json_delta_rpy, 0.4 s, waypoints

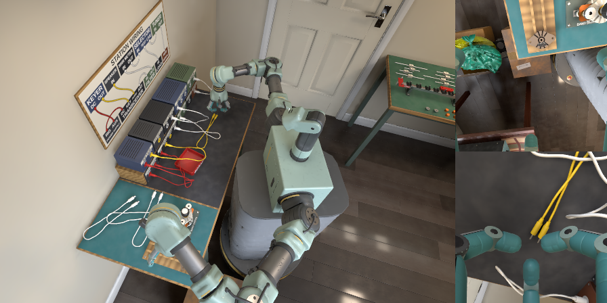R 283 -503 97, 0 0 -100, 87 -49 0, 24, tips 0 -20 133, 18 10 133, -18 10 133. L 458 281 310, 0 0 -100, 0 -100 0, 142, tips 0 82 147, 71 -41 147, -71 -41 147. Base. Camera 352 508 1190, -8 -55 -83, -100 6 5

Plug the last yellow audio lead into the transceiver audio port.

{"right": {"position": {"x": 4.6, "y": 1.4, "z": -30.4}, "rotation": {"roll": 0.1, "pitch": 0.1, "yaw": -23.5}, "thumb": {"thumb_x": 0.0, "thumb_y": -0.5, "thumb_z": 0.0}, "index": {"index_x": 0.2, "index_y": 0.1, "index_z": 0.1}, "middle": {"middle_x": 0.3, "middle_y": -0.2, "middle_z": 0.2}}, "left": {"position": {"x": 0.3, "y": 0.2, "z": -0.2}, "rotation": {"roll": -0.1, "pitch": 0.0, "yaw": 0.0}}, "base": {"forward": 0.2, "left": 0.0, "turn_left": 0.0}}
